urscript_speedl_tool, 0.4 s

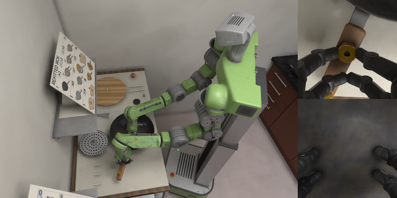R -81 1297 731, -1 100 -1, -1 -1 -100, 70, tips 18 -43 146, 18 43 146, -18 43 146, -18 -44 146. L -118 1223 503, 0 100 0, 98 0 19, 18, tips 18 16 146, 18 -18 146, -18 -6 142, -18 6 142. Base. Camera 1327, 2 78 63, 100 -2 0

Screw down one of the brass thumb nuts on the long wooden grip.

speedl(in_tool([0.000, 0.001, 0.000, 0.00, 0.00, 0.00]), a=5) # right
rq_move(114) # right
set_thumb([0.000, 0.000, 0.000]) # right
set_index([0.000, 0.000, 0.000]) # right
set_middle([0.000, 0.000, 0.000]) # right
set_ring([0.000, 0.000, 0.000]) # right
speedl(in_tool([0.014, -0.030, 0.000, 0.00, -0.01, 2.11]), a=5) # left
rq_move(249) # left
set_thumb([0.000, 0.000, 0.000]) # left
set_index([0.000, 0.000, 0.000]) # left
set_middle([0.000, 0.000, 0.000]) # left
set_ring([0.000, 0.000, 0.000]) # left
set_base([0.000, 0.000, 0.000])
